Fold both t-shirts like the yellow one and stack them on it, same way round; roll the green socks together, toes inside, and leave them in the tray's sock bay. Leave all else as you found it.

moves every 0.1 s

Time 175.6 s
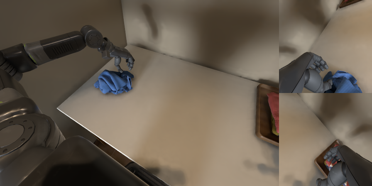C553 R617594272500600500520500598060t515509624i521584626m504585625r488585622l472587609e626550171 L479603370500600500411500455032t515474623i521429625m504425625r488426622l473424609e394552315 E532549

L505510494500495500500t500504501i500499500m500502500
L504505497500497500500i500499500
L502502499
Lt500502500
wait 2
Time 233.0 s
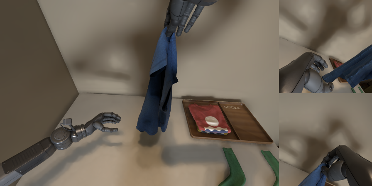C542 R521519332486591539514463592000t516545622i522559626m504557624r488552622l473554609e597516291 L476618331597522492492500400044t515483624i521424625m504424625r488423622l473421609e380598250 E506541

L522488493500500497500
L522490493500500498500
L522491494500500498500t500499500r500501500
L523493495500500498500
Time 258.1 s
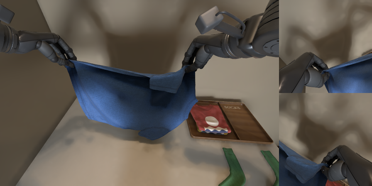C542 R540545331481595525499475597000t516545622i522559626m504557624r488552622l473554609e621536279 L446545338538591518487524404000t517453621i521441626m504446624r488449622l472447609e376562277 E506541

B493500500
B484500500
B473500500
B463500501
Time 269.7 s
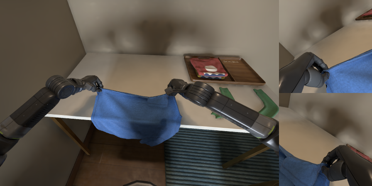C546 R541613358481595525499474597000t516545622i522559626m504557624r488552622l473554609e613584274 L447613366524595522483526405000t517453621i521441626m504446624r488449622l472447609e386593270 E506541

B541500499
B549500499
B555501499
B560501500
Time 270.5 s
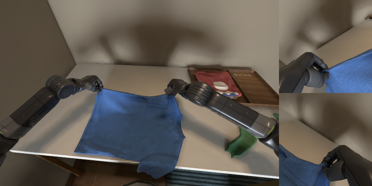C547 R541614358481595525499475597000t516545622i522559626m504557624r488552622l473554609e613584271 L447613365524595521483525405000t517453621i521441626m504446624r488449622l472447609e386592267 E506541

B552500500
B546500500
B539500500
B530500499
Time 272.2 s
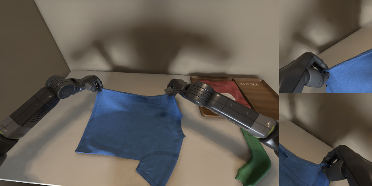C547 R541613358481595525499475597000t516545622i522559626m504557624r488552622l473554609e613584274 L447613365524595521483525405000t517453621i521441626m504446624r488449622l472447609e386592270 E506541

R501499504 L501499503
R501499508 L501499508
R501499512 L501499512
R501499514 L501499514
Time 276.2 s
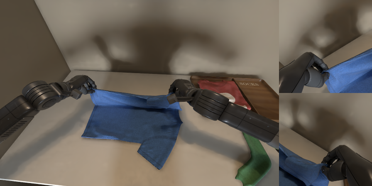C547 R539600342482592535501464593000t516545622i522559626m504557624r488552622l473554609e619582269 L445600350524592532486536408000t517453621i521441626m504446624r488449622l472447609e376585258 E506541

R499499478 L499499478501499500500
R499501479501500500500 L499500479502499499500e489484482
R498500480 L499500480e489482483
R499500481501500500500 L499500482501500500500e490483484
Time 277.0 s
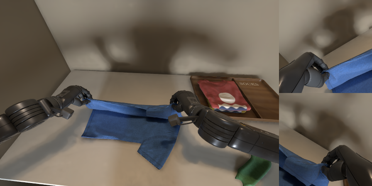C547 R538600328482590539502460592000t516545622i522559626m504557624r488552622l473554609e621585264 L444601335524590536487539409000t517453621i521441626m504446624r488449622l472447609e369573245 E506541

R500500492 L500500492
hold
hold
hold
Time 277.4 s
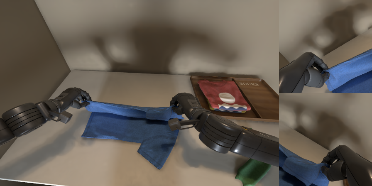C547 R538601326482590540502460592000t516545622i522559626m504557624r488552622l473554609e621585264 L444601333524590536487540409000t517453621i521441626m504446624r488449622l472447609e368573243 E506541

hold
hold
R500500501
L501499501
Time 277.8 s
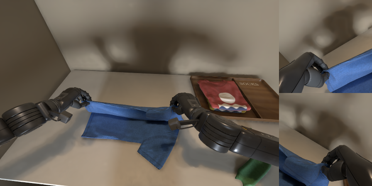C547 R538601326482590539502460592000t516545622i522559626m504557624r488552622l473554609e621585264 L444601333524590536487540409000t517453621i521441626m504446624r488449622l472447609e368573243 E506541

hold
hold
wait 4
R501503502 L501502502
R501506504 L500505504
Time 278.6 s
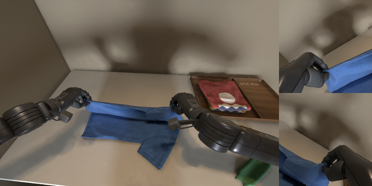C547 R538601326482590539502460592000t516545622i522559626m504557624r488552622l473554609e621586264 L444601334524590536487540409000t517453621i521441626m504446624r488449622l472447609e369573243 E506541

R501508506 L500508506
R501508507 L500509507
R501509508 L500509508
R501510508 L500509508
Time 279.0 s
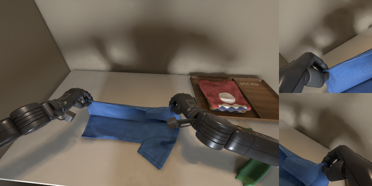C547 R538605329482590539502460592000t516545622i522559626m504557624r488552622l473554609e621587263 L444605336524590536487540409000t517453621i521441626m504446624r488449622l472447609e370577244 E506541

R502511509 L500511509
R502511509 L501511509
R502512509501500500500e500502498 L500512510501500500500
R501512509502500500500e499502498 L500512510502500500500
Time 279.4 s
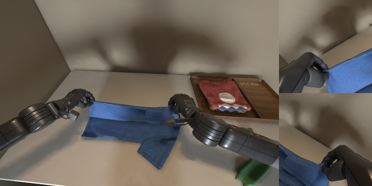C547 R538610332482590540502460592000t516545622i522559626m504557624r488552622l473554609e620589262 L444610340524590536487540409000t517453621i521441626m504446624r488449622l472447609e372582246 E506541

R501513510503500500500 L500512510502499499500
R501512510 L500512509502499499500
R502512510502500501500 L501511510502500499500
R502510510502501501500 L500510510502500500500
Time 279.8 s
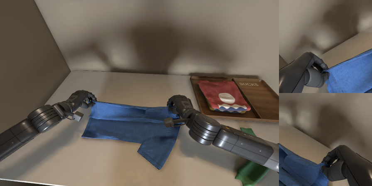C547 R538614336482589542502458591000t516545622i522559626m504557624r488552622l473554609e619591261 L444615344525589539488542410000t517453621i521441626m504446624r488449622l472447609e375588246 E506541

R501510510502501500500 L500509510502499500500
R501509510 L501509510502499500500
R501508509502500500500 L501508510502500500500
R501507509 L501507509
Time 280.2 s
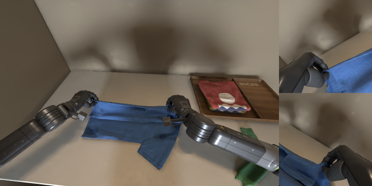C547 R539619341482588544502455589000t516545622i522559626m504557624r488552622l473554609e618593261 L444619349525588541488545411000t517453621i521441626m504446624r488449622l472447609e378593247 E506541

R502506508 L500505508501500500500
R502504507501501500500 L501504507501499500500
R501503504 L500502505
R500501501501500500500 L500500502501500500500
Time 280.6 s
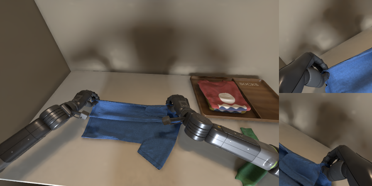C547 R539621344482587546503454589000t516545622i522559626m504557624r488552622l473554609e617594261 L444621352525587542489546412000t517453621i521441626m504446624r488449622l472447609e380596248 E506541

hold
hold
hold
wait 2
R501498505499500500500 L501498504499500500500
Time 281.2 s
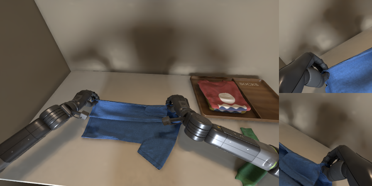C547 R539621344482587546503454589000t516545622i522559626m504557624r488552622l473554609e617594261 L444621352525587543489546412000t517453621i521441626m504446624r488449622l472447609e380596248 E506541

R501496510498500500500 L501496509498500500500
R502496514498500500500 L501495513498500500500
R502497514497499500500e499492511 L501496514497501501500e500493518
R502497515497499500500e499491512 L501496515497501501500
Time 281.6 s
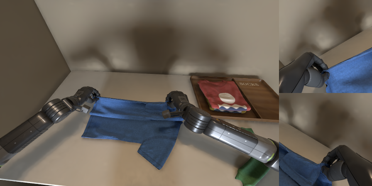C547 R540620349482589543502457590000t516545622i522559626m504557624r488552622l473554609e616592264 L444620357525589539488543411000t517453621i521441626m504446624r488449622l472447609e380594253 E506541

R502496517497499500500 L501495517497501501500
R502497518496499500500 L501497518496501501500
R502498519496500500500 L501497518496501501500
R502498519496500500500 L502498519496500501500
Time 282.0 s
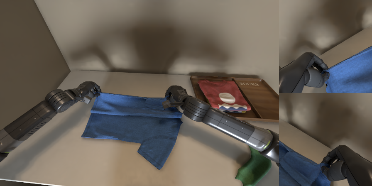C547 R540620357482591538501462593000t516545622i522559626m504557624r488552622l473554609e614589269 L444619364524591534486538409000t517453621i521441626m504446624r488449622l472447609e382593261 E506541

R502499520496499500500 L502499520496500501500
R503500520495499500500 L501500520495501501500
R503502521495499500500 L501501520495501501500
R502503521495499499500 L501503520495501501500
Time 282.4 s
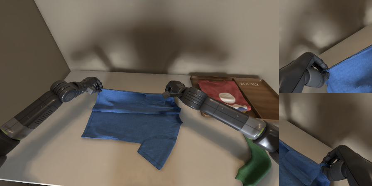C547 R541621365481593531500469595000t516545622i522559626m504557624r488552622l473554609e611587275 L445620372523593527485531406000t517453621i521441626m504446624r488449622l472447609e386593270 E506541

R502504520495499499500e490490515 L502504520495501501500
R502504520495499500500 L501504520495501502500
R503505519495499500500 L502504520495501502500
R502505518495499500500 L502505518495501501500
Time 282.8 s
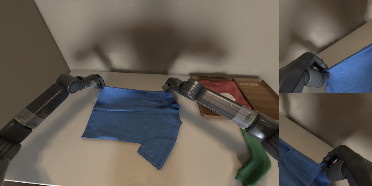C547 R541623373481595523498476597000t516545622i522559626m504557624r488552622l473554609e607584280 L445623380522596519482523404000t517453621i521441626m504446624r488449622l472447609e392593278 E506541

R502505518495500499500 L501504517496500501500
R502505517496500500500 L501505516497500501500
R502506515496499500500 L502505516497501501500
R502506514496499500500r500499500 L501505515497501501500
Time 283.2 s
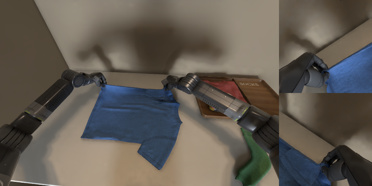C547 R542626380481597517497482598000t516545622i522559626m504557624r488552622l473554609e602582285 L445626387521597514481518403000t517453621i521441626m504446624r488449622l472447609e398592285 E506541

R502505513497499499500 L501505513497500501500
R501505512498500499500 L501506511497500501500
R501504509498500500500 L501504509498500501500
R501502505 L501502505
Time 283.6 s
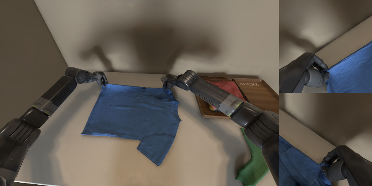C547 R542629384482597513497486599000t516545622i522559626m504557624r488551622l473554609e598581288 L446628391520598510481514403000t517453621i521441626m504446624r488449622l472447609e402591290 E506541

L501499502500500500500
hold
L500498499500500500500
hold
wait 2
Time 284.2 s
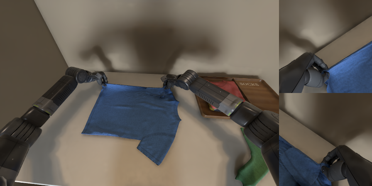C547 R542629384482597513497486599000t516545622i522559626m504557624r488551622l473554609e597581289 L446628392520598510481514403000t517453621i521441626m504446624r488449622l472447609e403591290 E506541

L500498498
R500499498
hold
hold
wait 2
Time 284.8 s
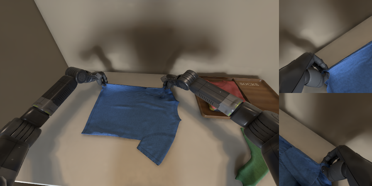C547 R542629384482597513497486599000t516545622i522559626m504557624r488551622l473554609e598581288 L446628391520598510481514403000t517453621i521441626m504446624r488449622l472447609e403591290 E506541

R501496498 L500496498501500500500
R501493496502500500500 L500493496
R500491495 L499492495502499499500
R500491494503501500500 L499491495503499499500
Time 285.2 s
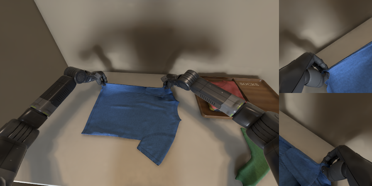C547 R542626383482597515497484599000t516545622i522559626m504557624r488551622l473554609e599581288 L445626390520597512482516403000t517453621i521441626m504446624r488449622l472447609e401591289 E506541

R500491493503501500500 L499492494503500499500
R501492492503501500500 L499492494503500499500
R500493492503500500500 L500493493504500499500
R500493491504500500500e508499495 L499493492504499500500
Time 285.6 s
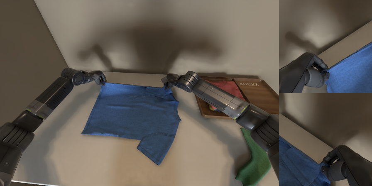C547 R542624381482596520498480598000t516545622i522559626m504557624r488551622l473554609e602581286 L445624389521596517482521404000t517453621i521441626m504446624r488449622l472447609e399592286 E506541

R500493490504501501500 L499494490504499500500
R500493488504501501500 L499493488504499499500
R500495487504501500500 L499494487504499499500
R499495486504500500500 L499494486504499499500
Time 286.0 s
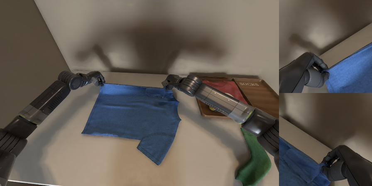C547 R542622376482595525499474597000t516545622i522559626m504557624r488551622l473554609e605582283 L444622384522595523484526405000t517453621i521441626m504446624r488449622l472447609e395593281 E506541

R499496486504500500500 L499496486504500499500
R500496486504501501500 L499497486504500499500
R499499485504501500500 L500499485504499499500e489500487
R500500486504501500500 L499499485504499499500
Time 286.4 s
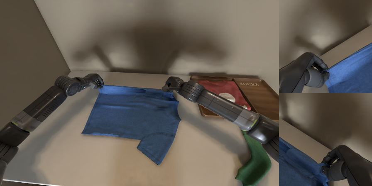C547 R541621371482593531500468595000t516545622i522559626m504557624r488551622l473554609e608584279 L444621379523593528485532406000t517453621i521441626m504446624r488449622l472447609e390593276 E506541

R499502485504501500500 L499501485504499499500
R500502486504501501500 L499502486504500499500
R499504485504500501500 L499503486504500499500
R499503486504500500500 L499503486504499499500
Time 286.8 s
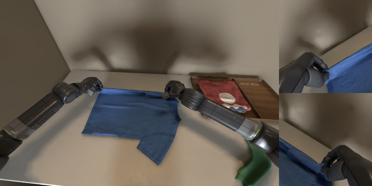C547 R541622366481591536501463593000t516545622i522559626m504557624r488551622l473554609e610588275 L443622374524591533486537408000t517453621i521441626m504446624r488449622l472447609e387594270 E506541

R499504487504501500500e504506491 L500504487504499499500
R500504488504501500500 L500504488503499499500
R500505488504501500500 L499505488503499499500
R500506488504500500500 L499505489503500499500
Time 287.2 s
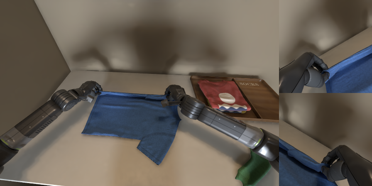C547 R541624362482589542502458591000t516545622i522559626m504557624r488551622l473554609e612591271 L443624369525589538488542410000t517453621i521441626m504446624r488449622l472447609e385596264 E506541

R500506489503500501500 L499505489503500500500
R500505490503500501500 L500505490503500500500
R500505491503501500500 L500506490503499499500
R500506491503501500500 L500505491503499499500
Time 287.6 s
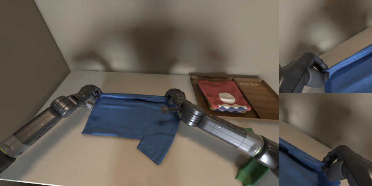C547 R540627358482587545503454589000t516545622i522559626m504557624r488551622l473554609e612594267 L443627366525587542489546412000t517453621i521441626m504446624r488449622l472447609e385598259 E506541

R499506491503501500500 L499505492503499500500
R500505492 L499504492503500500500
R500504493502500500500 L500504493
R500503494502500500500 L500504494502500499500
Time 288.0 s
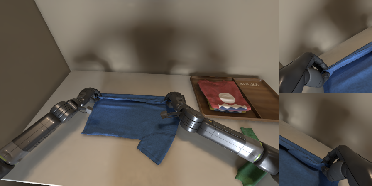C547 R540629356482586548503452587000t516545622i522559626m504557624r488551622l473554609e612597264 L442629364525586545489548413000t517453621i521441626m504446624r488449622l472447609e385601255 E506541

R500502495
L500500498
hold
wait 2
R500500497 L500499497
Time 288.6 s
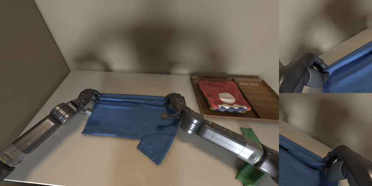C547 R540629355482585549503451587000t516545622i522559626m504557624r488551622l473554609e613598263 L442629363526585546489549414000t517453621i521441626m504446624r488449622l472447609e385602253 E506541

R500500495 L500500494
R500499493t501511495i499487495m500496498r499502500l500502500 L500499493t500491496i500512496m500501500r500498500l500498500
R501497493t500499500i499495498m500499500r499506500l499505500 L500497493t499503501i500505498m500498501r500494500l500495500
R502496493t499486502i499505499m500507501r500511500l500508500 L498495493t498516503i500495500m500490502r500492499l500490500
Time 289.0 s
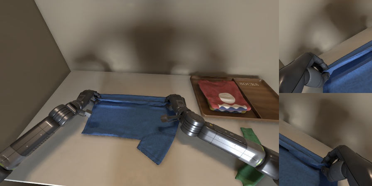C547 R540629352482585549503451587000t515543622i521559626m504557625r487555622l472557609e613598262 L442629360526585546489549414000t516455622i521441626m504445624r488445622l472444609e385601252 E506541

R504494493t499489503i499501500m500503501r500507500 L496493494t498512503i500500499m500495501r500494500l500494500
R508492493t500484502i500507500m500508501r500509500l500508500e509492496 L492491494t499516502i500494500m500492501r500491500l500493500
R511490494t500494501i500502500m500502500r500503500l500504500e511490495 L489490495t500505501i500499500m500499500r500496500l500497500
R514487494t500493500i500507500m500507500r500507500l500508500e513488493 L486488495t500507500i500493500m500494500r500492500l500492500
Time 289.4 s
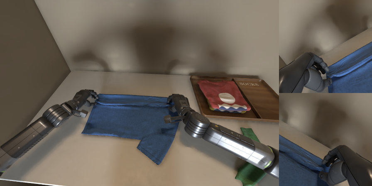C547 R543626350482585549503451587021t515528625i521564625m504564625r487564622l472565609e616596260 L438626359526585546490549414018t515470625i521437625m504437626r488437621l472436609e381598249 E506541

R516485493t500500499i500502500m500501500r500501500l500502500e514486492 L485484496t500500499i500498500m500499500r500498500l500497500
R515478492498500500500t500495500i500506500m500506500r500506500l500507500e515481496 L486478495497500501500t500506500i500494500m500494500r500494500l500493500
R511474491494499500500t500499500i500501500m500501500r500502500l500502500 L489473493494501502500t500501500i500499500m500498500r500499500l500498500
R505470488492498500500t500493500i500506500m500507500r500507500l500507500 L493470489492501502500t500507500i500493500m500493500r500494500l500494500
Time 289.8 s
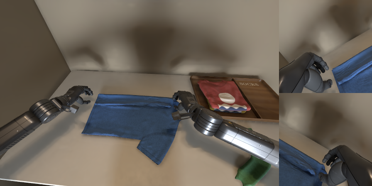C547 R548618347482588544503455589029t515525624i521568626m504569625r487569622l472571609e622589259 L433617356525588541488545411026t515474624i521433625m504432626r487432621l472429609e375587249 E506541

R501470485491498499500t500498500i500502500m500502500r500502500l500502500 L497470485491502502500t500502500i500498500m500498500r500498500l500499500
R497473483490499499500t500493500i500507500m500507500r500506500l500506500 L502472483490502502500t500507500i500493500m500494500r500493500l500494500
R494478484490499500500t500492500i500508500m500508500r500508500l500508500 L505478483491502502500t500509500i500491500m500491500r500491500l500491500
R495487489494499500500 L504487488494501501500
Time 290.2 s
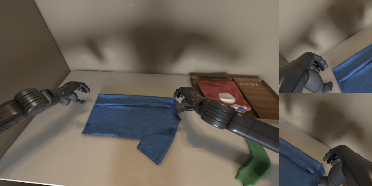C547 R547609341482592534501466594042t515519624i521575626m504576626r487576622l472578609e624581262 L433609350524592530486534407040t515481624i521425625m504425626r487425621l472423610e370573251 E506541

R498494496
L501498499
hold
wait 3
L501499500
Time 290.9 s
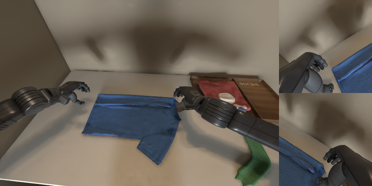C547 R546607340482593532500467595050t515515624i521579626m504580626r487580622l472582609e624581262 L434607349523593528485532407050t515485624i521421625m504420626r487420621l472418609e369571251 E506541

hold
hold
hold
B496500500
